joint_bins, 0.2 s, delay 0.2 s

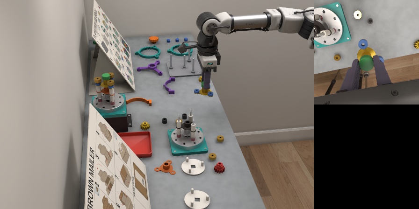R joints 98 106 -83 102 -74 93 7, 589 -345 966, 0 0 -100, -2 -100 0, 27. Torso joints 580. Base. Camera 900 930 1740, -9 -83 -55, -99 12 -3

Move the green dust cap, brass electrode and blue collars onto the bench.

129 119 115 132 116 117 129 0 128 128 128 128
